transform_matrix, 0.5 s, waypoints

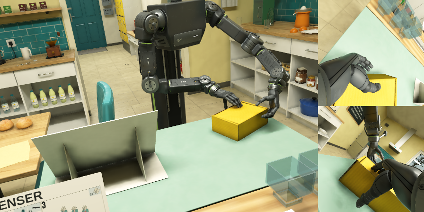R 387 45 66, 50 5 -86, 86 9 50, 81, tips 13 -11 103, 18 88 105, 3 90 105, -11 90 102, -23 88 86. L 561 25 110, -30 -91 -29, -64 -3 76, 45, tips 13 -10 104, 17 -68 105, 4 -68 105, -11 -68 102, -23 -70 92. Base. Camera 1196 -939 636, -77 51 -39, 58 80 -11
right matrix: -0.102 0.860 0.500 0.387 0.995 0.090 0.049 0.045 -0.003 0.502 -0.865 0.066; gripper: 0.081; thumb: 0.013 -0.011 0.103; index: 0.018 0.088 0.105; middle: 0.003 0.090 0.105; ring: -0.011 0.090 0.102; little: -0.023 0.088 0.086
left matrix: 0.704 -0.644 -0.300 0.561 -0.413 -0.028 -0.910 0.025 0.578 0.765 -0.285 0.110; gripper: 0.045; thumb: 0.013 -0.010 0.104; index: 0.017 -0.068 0.105; middle: 0.004 -0.068 0.105; ring: -0.011 -0.068 0.102; little: -0.023 -0.070 0.092
base: 0.000 0.000 0.000

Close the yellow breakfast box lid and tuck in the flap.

right matrix: -0.102 0.862 0.497 0.387 0.995 0.089 0.048 0.045 -0.003 0.499 -0.867 0.065; thumb: 0.013 -0.010 0.103; index: 0.020 0.089 0.104; middle: 0.005 0.090 0.105; ring: -0.009 0.034 0.059; little: -0.017 0.031 0.058
left matrix: 0.704 -0.643 -0.300 0.561 -0.413 -0.028 -0.911 0.025 0.578 0.765 -0.285 0.110; thumb: 0.013 -0.011 0.104; index: 0.017 -0.067 0.105; little: -0.023 -0.071 0.092
